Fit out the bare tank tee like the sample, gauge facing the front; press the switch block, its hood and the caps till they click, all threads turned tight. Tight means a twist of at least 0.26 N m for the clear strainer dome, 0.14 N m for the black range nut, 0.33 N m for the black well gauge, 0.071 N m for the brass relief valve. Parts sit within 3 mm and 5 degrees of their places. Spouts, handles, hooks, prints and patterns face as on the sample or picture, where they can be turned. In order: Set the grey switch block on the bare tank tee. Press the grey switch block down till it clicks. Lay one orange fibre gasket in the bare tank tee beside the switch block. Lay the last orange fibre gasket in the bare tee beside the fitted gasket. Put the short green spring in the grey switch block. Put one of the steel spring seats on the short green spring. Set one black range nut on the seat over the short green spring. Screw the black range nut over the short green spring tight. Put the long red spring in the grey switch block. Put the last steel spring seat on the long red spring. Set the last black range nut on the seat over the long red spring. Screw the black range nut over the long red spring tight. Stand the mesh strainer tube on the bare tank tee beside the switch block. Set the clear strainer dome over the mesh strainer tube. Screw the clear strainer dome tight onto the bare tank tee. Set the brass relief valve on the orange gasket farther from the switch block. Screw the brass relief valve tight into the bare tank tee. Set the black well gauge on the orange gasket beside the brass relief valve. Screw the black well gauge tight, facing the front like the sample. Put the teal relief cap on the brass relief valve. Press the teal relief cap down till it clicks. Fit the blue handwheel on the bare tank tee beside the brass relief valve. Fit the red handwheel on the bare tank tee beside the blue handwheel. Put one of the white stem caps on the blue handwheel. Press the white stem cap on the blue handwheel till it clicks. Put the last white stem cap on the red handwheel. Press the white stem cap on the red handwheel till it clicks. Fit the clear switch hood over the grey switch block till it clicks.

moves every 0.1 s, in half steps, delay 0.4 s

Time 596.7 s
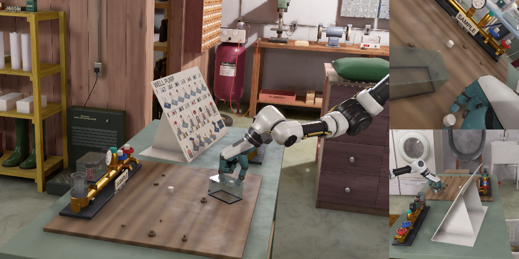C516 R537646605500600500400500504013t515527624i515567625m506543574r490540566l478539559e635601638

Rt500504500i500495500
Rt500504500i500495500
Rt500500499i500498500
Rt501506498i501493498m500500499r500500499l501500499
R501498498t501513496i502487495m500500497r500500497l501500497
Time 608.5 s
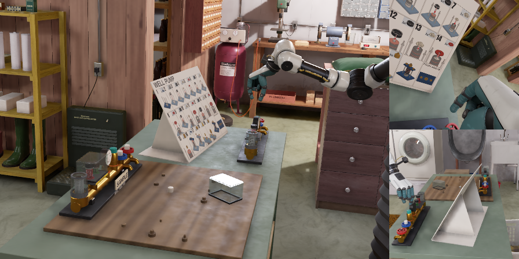C516 R569608740500600500427500569014t515526625i515567626m506543574r490540566l478540559e664588715

R493504495 B519509547
B522511556
B525513564
B527514570
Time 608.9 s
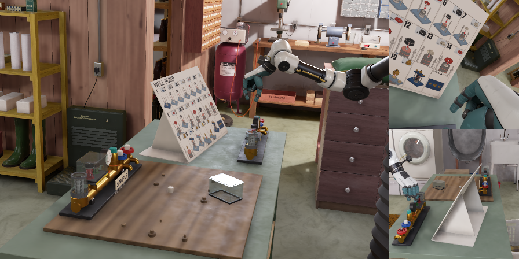C516 R561608732500600499424500565014t515526625i515567626m506543574r490540566l478540559e658588712

B528514574
B528515576
B528515575
B528514572
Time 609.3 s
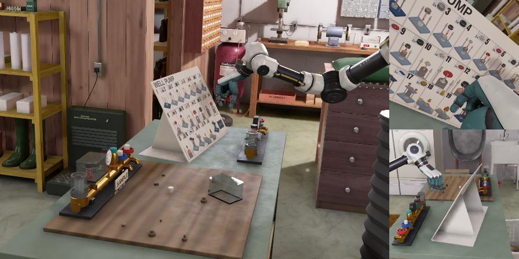C516 R532608698500600500414500550014t515526625i515567626m506543574r490540566l478540559e634588698

B527513569
B523512562
B521511555
B517509544
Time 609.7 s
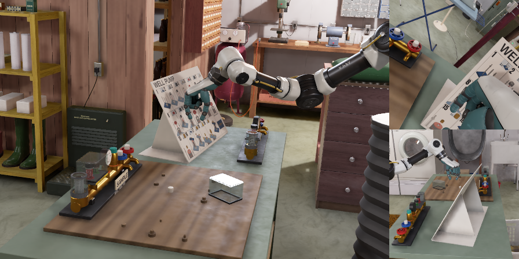C516 R505608648500600500404500529014t515526625i515567626m506543574r490540566l478540559e605588672

B513506534
B508503521
B503501509
hold
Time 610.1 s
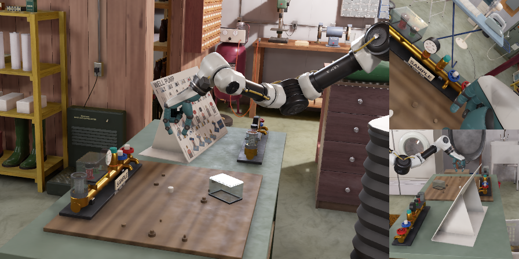C516 R493608605500600500401500512014t515526625i515567626m506543574r490540566l478540559e585588645

hold
hold
hold
hold
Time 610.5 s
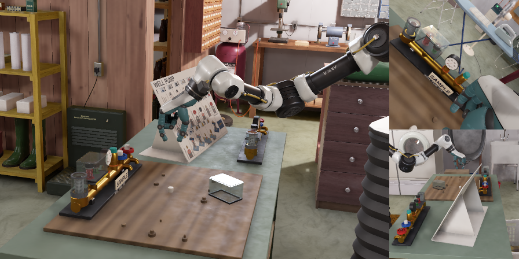C516 R490608592500600500400500506014t515526625i515567626m506543574r490540566l478540559e579588635

hold
hold
hold
R502522488
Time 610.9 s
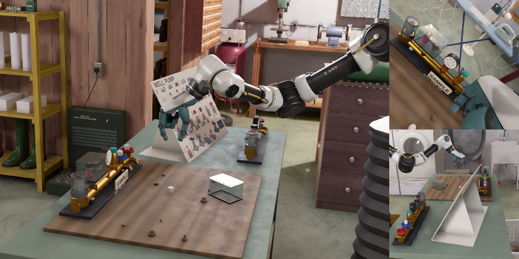C516 R491608593500600500400500506014t515526625i515567626m506543574r490540566l478540559e580588634

R503546475
R504576474500498500500
R501594481
R501606492500496500500
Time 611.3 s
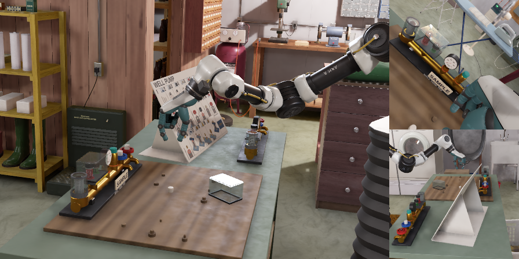C516 R491608593500600500400500506014t515526625i515567626m506543574r490540566l478540559e580588634

R503602499
R504584501501498503500
R504564500
R503536499
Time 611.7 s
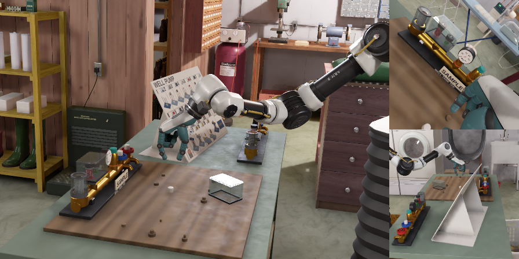C516 R491624589501600500400501505014t515526625i515567626m506543574r490540566l478540559e583595628

hold
hold
hold
hold
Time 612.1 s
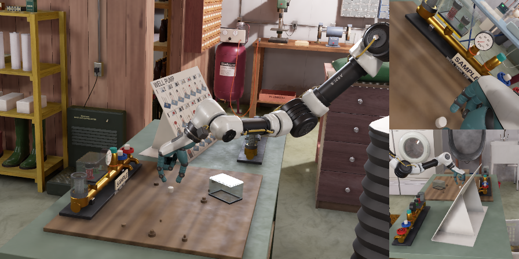C516 R491640589500600500400500504014t515526625i515567626m506543574r490540566l478540559e588600624

hold
R500500500
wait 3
R503510499
R503520499498500499500
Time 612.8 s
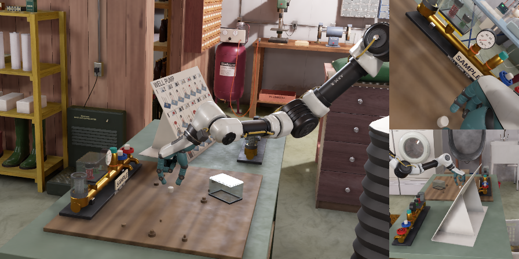C516 R491641589500600500400500504014t515526625i515567626m506543574r490540566l478540559e588600624

R503526497
R503524497
hold
R501506498
hold
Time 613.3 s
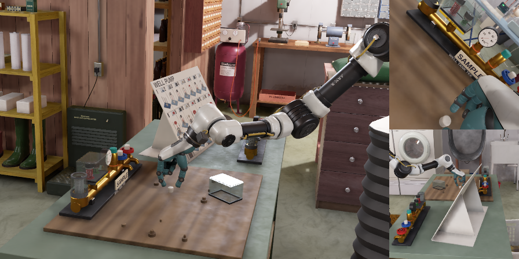C516 R491643589500600500400500504014t515526625i515567626m506543574r490540566l478540559e588601623

hold
hold
Rt500505500i500495500
hold
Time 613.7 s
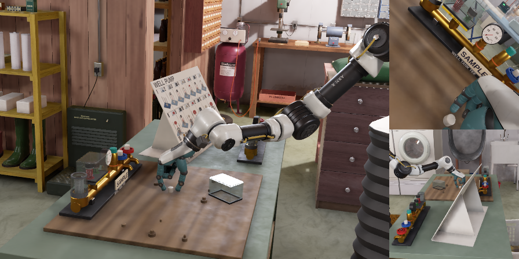C516 R491645588500600499400500504014t515526625i515567626m506543574r490540566l478540559e589601622

Rt500505500i500494500
Rt500505500i500494500
Rt500505500i501494500
Rt500501499i500497499
Rt500507497i501492497m500500499r500500499l501500499
R502498501t501514495i502486494m500500497r500500497l501500497
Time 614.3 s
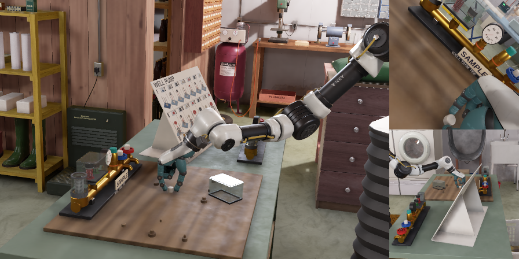C516 R491645588500600499400500504007t515531625i516562626m506543574r490540566l478540559e589601622

R502486501t502518494i503484494
R502470501m500500497r500500497
R503450499m500500497r500500497l500500498
R503432499m500500497l501500498
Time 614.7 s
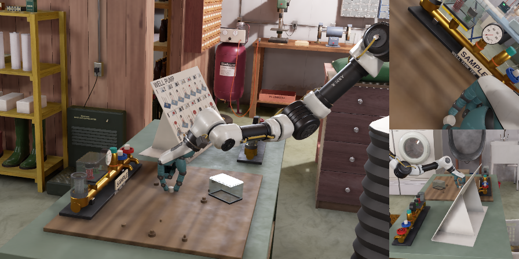C516 R491645588500600499400500504005t515531625i516560626m506543574r490540566l478540559e589601622

R501414498m500500497r500500497l501501498
R504402501m500500497r500500497l500501498
R510402513500496500500
R520414527500490500500m500500497r500501498l500500498
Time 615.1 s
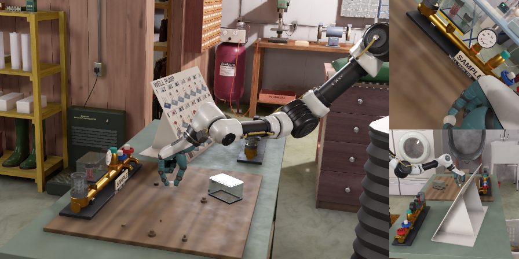C516 R491640589500600499400500504003t515533624i516558625m506544571r490540562l479540556e588600624

R526438538500488500500
R528464539500490500500m500500497r500501498l500501498
R518486524500494500500
R510496508501496498500
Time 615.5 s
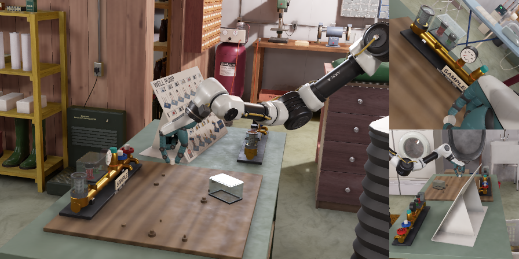C516 R491624589500600499400500504003t515533624i516559625m506544567r490540559l479541554e584594630

Rt503517494m500501499r499502499
hold
hold
hold
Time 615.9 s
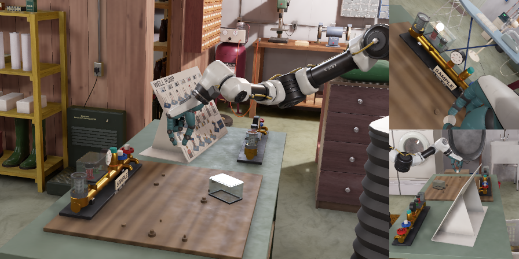C516 R495613596499600500400499497003t515533624i516559625m507544564r490541557l478541551e583583648

hold
R501502498
hold
hold
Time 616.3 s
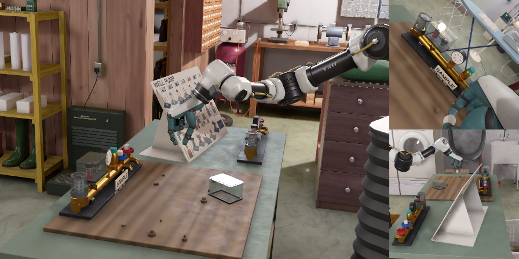C516 R496612596500600500400500495003t515533624i516559625m507545563r490543556l478542551e582582648

R503502499
hold
hold
B499499498
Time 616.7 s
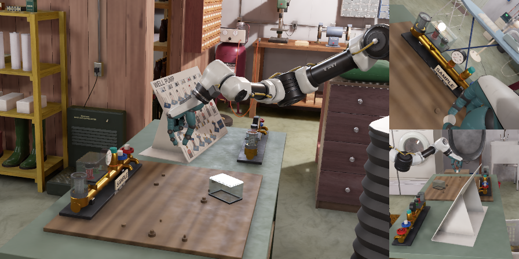C516 R496612596500600500400500495003t515533624i516559625m507545563r490543556l478542551e582582648

B495497493
B489494486
R503500503 B483491478
B478488470
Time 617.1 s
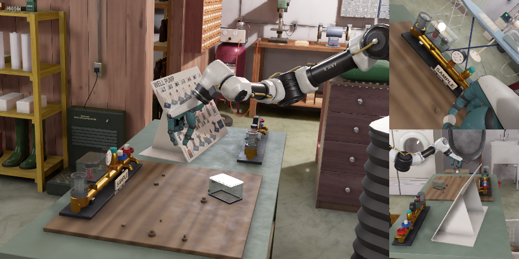C516 R496613596500600500400500495003t515533624i516559625m507545563r490543556l478542551e583582648

B473486464
R504500501499500502500 B469484459
B466483454
B463481450
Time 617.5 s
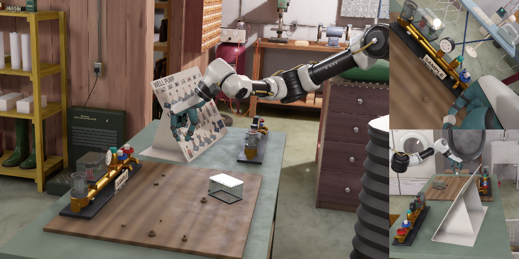C516 R498613611500600500400500501003t516533624i516559625m507545563r490543556l478542551e587582657

B460480447
B459480446
B458480445
Rt503516495 B459479445
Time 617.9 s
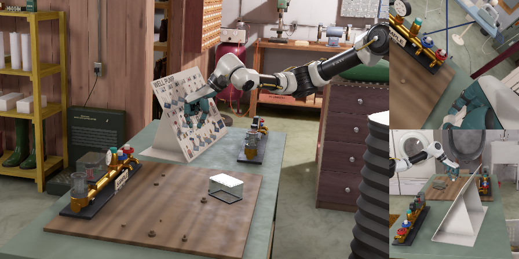C516 R509613650500600500401500514003t516533624i516559625m507545563r490543556l478542551e601582682

B460480447
B463482450
B466483454
B470484459
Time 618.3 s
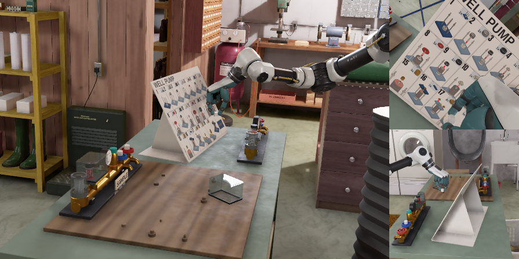C516 R530613696500600500405500530003t516533624i516559625m507545563r490543556l478542551e626582711

B474486465
B478489470
B484492478
B489494485
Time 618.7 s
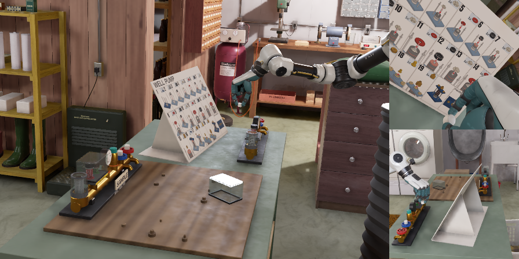C516 R555612733499600500410499544004t516533624i516559625m507545563r490543556l478542551e653582735

B495497493
hold
hold
hold
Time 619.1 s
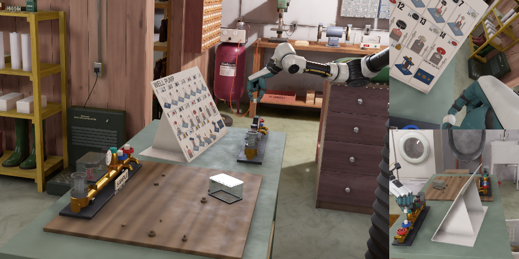C516 R571612752499600500414499551004t516533624i516559625m507545563r490543556l478542551e670582747

hold
hold
hold
hold
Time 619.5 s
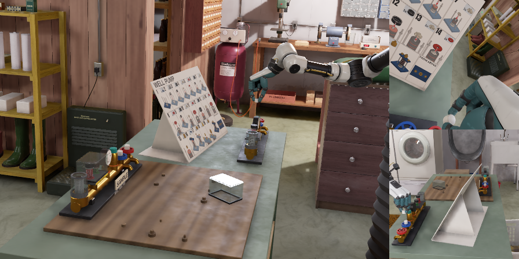C516 R571613753500600500415500552004t516533624i516559625m507545563r490543556l478542551e672583748

hold
R509516504
R519532512500502500500
R524550516500504500500
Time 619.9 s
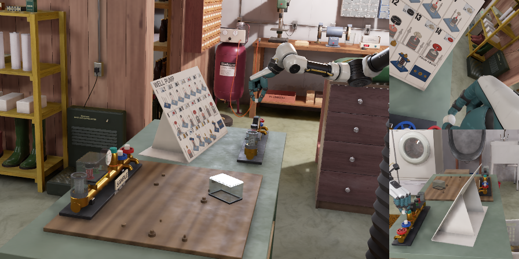C516 R571613753500600500415500552004t516533624i516559625m507545563r490543556l478542551e672582748

R519560512500504500500
R511558504
R504548500
R501528498
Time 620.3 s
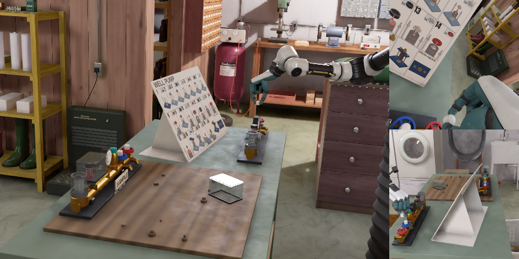C516 R574617755500600500415500553004t516533624i516559625m507545563r490543556l478542551e675581750

hold
hold
hold
hold
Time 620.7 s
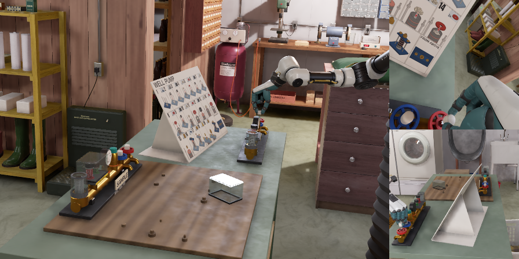C516 R576627756500600500416500554004t516533624i516559625m507545563r490543556l478542551e678585749

hold
R499500497
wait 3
R499502497500502500500
R501506498
R501510498
R501512498
R501512498t501516495i502484494
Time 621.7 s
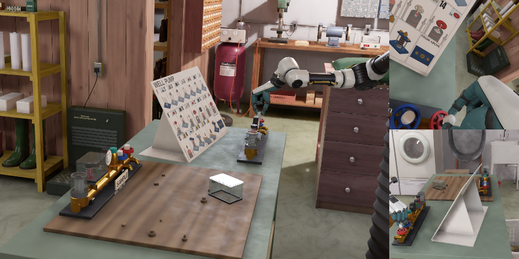C516 R576627756500600500416500554004t516533624i516559625m507545563r490543556l478542551e678586748

R501512498
R501512498
R499512497
R499510497
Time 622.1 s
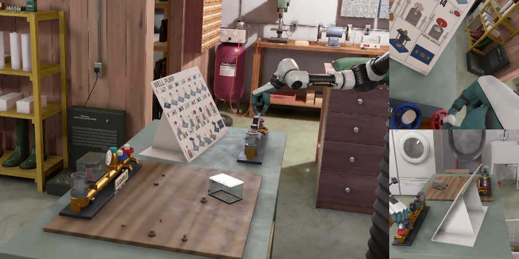C516 R576629756500600500416500555004t516533624i516559625m507545563r490543556l478542551e678587747

hold
hold
R501502498
hold
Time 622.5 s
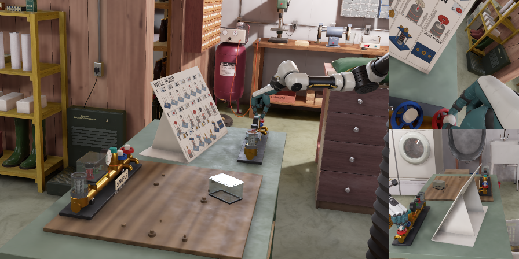C516 R576631756500600500416500555004t516533624i516559625m507545563r490543556l478542551e678588746

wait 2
Rt500508498i501492498
Rt500499500i500499500
Rt500498500i500502500
R501500498t500496500i499504500
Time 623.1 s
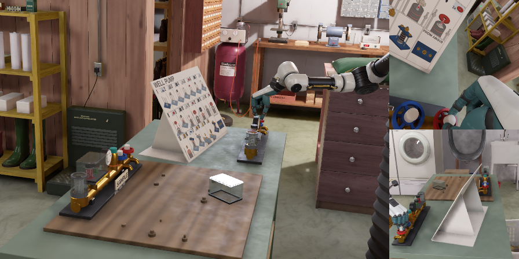C516 R576631756500600500416500554004t516533624i516559625m507545563r490543556l478542551e678589745

R501490498
R501480498i500502500
R498474499i500502500m500500502r500499502l500499501
R496476500m500499507r500498506l501498505
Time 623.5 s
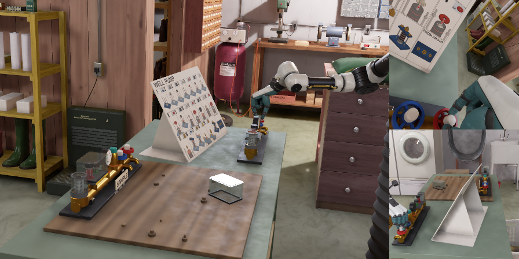C516 R576631756500600500416500555007t516531624i516561626m507545563r490543556l478542551e678589745

R488484508m500499505r500499505l500499504
R482494512m500499507r500499503l500499503
R483506515m500500505r500498503l501498503
R486514509m500500505r500498504
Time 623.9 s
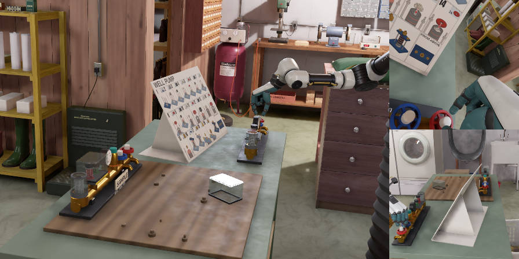C516 R576627757500600500416500555011t515529624i515564626m507545564r490542557l478541552e678586747

R492516505l501499502
R498514499500500500500r500500502l500500501
R503512499r500501501l500501501
R503514497r500501501
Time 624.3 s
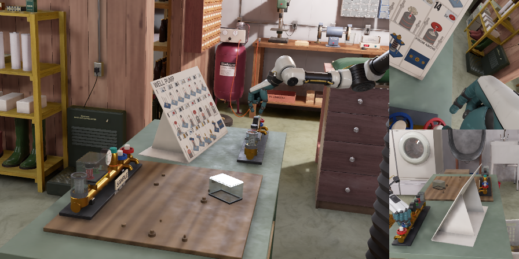C516 R573627759500600500416500555011t515528624i515565626m507543572r490540562l479539557e675586746

R503518499r500501501l500501501
R503522499t499499501
R503528499
R503532499t499498501
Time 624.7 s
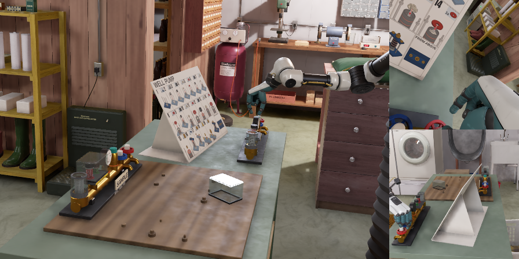C516 R572628760500600500416500554010t515529624i515565626m507543574r490539565l479538558e674588744

R502536501t499497501
R502540501t499496501
Rt499496502
Rt499496502
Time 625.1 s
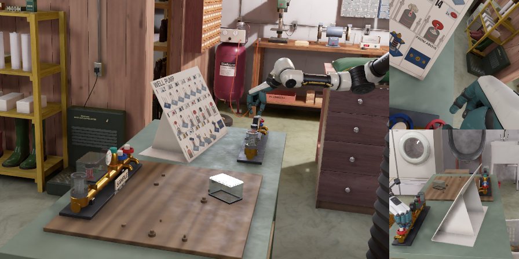C516 R572628759500600500416500554009t516530624i515565626m507543574r490540566l478539559e674589744

Rt499495502
R504540500
hold
R507530498t499495501
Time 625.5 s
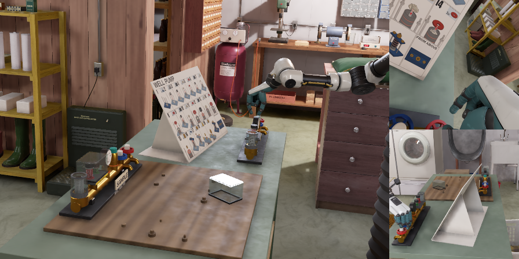C516 R572629760499600500416500554009t515530624i515565626m507543574r490540566l478539559e673589743

R507514498
R504486500t499494501
R503450497
R502422494t499498500
R503422493t500502500
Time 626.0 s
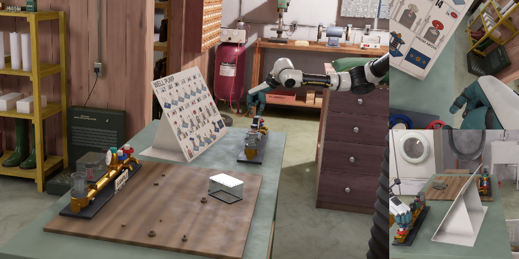C516 R572629760500600499416500554009t515530624i515565626m507543574r490540566l478539559e673589743

R502444494t501503499
R501474498
hold
Rt500501500
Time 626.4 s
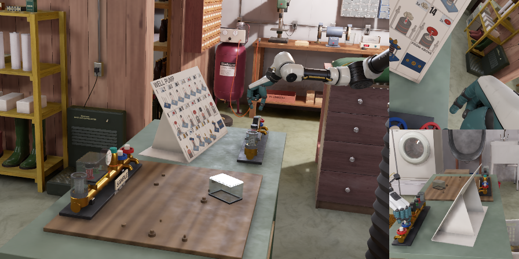C516 R572623760500600499416501555014t515525625i515565626m507543574r490540566l478539559e674583749

hold
hold
R501500496t500496501i500506501m499500504r500500501
Rt499484502i500519502m499502520r500498512l501498505
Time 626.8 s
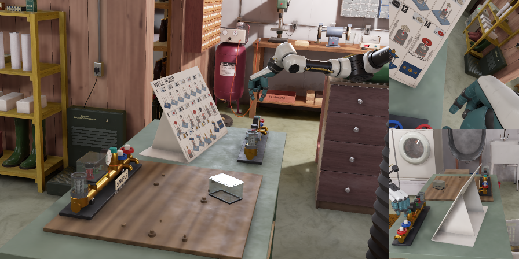C516 R573613760500600500416500555011t515528624i515565626m507543574r490540566l478539559e674578752

Rt500470501i502531500m497522542r499508537l501500525
Rt500466498i505531498m497555545r495543553l497523546
Rt501474496i506522496m499553529r498566541l491558539
Rm501539509r499550518l491563517
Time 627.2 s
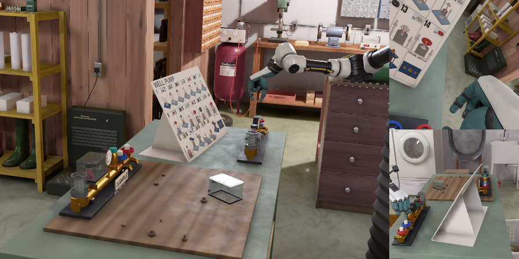C516 R573613760500600500416500555014t515526625i515568626m506543577r490540567l478539559e674578752

Rm501518500r501529500
Rr500511498l501516494
Rl502505497
Rl501503498
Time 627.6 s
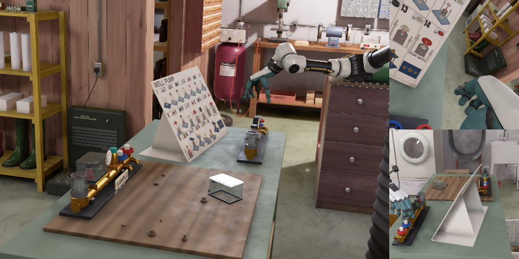C516 R573613760500600500416500555093t515491624i520603625m504594626r487589624l473576610e674577752

hold
Rt500502501i500502500m500499500r500499500l500500501
R494500487500496500500t499517502i500491500m500488500r500488500l500492505
R484498468500488500500
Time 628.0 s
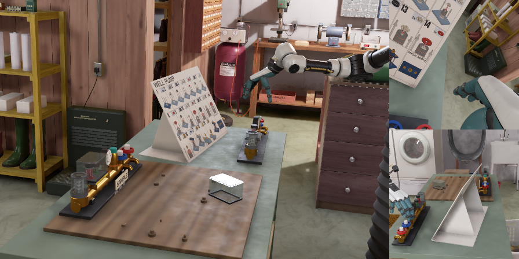C516 R573613760500600500416500555096t516488623i521601626m504606625r487607622l472604603e674577752

R475496448500478500500i500489500m500488500r500488500l500491504
R468496432500470500500t500503500i500497500m500495500r500495500l501494503
R464496422500466500500t500501500i500497500m500495500r500495500
R463494417502466501500t500504500i500499500m500499500
R463494417502466501500t501511500i500496500m500499500
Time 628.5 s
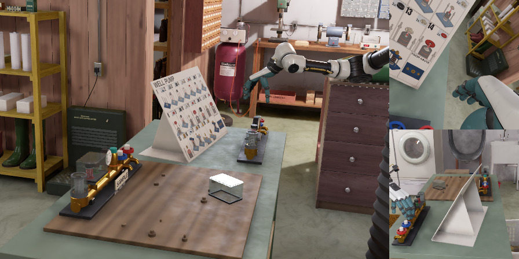C516 R571613757500600500414500552080t515501625i521594626m504597625r487597622l472598606e673580750

R463494417500464500500t500502500i500499500m500499500
R464496422500466500500t500496500i500501500
R466496422499466502500
R471496431499470502500
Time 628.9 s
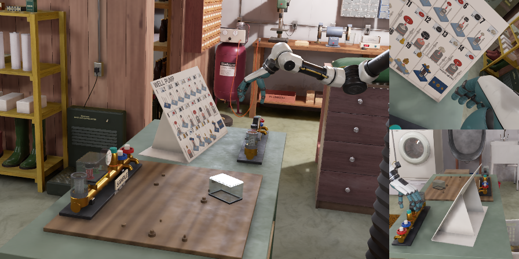C516 R564612743500600500405500532070t515505625i521589626m504590625r487590622l473592608e665589739

R478496446500478500500
R487498467500486500500
R495500485
hold
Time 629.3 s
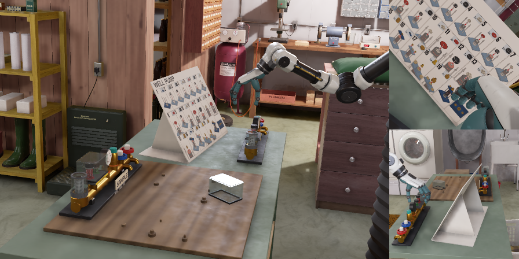C516 R557611727500600500400500508069t515506625i521589626m504590625r487590622l473592608e655594725

hold
hold
hold
R503500497
